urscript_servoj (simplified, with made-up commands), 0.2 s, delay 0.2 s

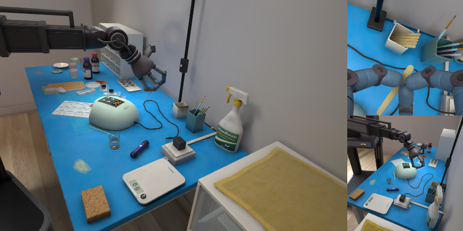R joints -59 79 81 -2 -47 92, 455 652 829, 38 57 -73, 84 -55 1, 5, tips 0 -12 132, 8 5 130, -7 5 130. Torso joints 529. Camera 941 -5 1170, -45 74 -50, 81 57 11
servoj([-1.0237, 0.079, 0.081, -0.0364, -0.8203, 1.6122])
rq_move(247)
set_thumb([0.000, -0.012, 0.132])
set_index([0.008, 0.005, 0.130])
set_middle([-0.007, 0.005, 0.130])
set_torso([0.529])

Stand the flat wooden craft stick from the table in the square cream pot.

servoj([-1.0501, 0.105, 0.107, -0.0974, -0.5715, 1.5962])
rq_move(253)
set_thumb([0.000, -0.011, 0.131])
set_index([0.007, 0.004, 0.129])
set_middle([-0.007, 0.003, 0.129])
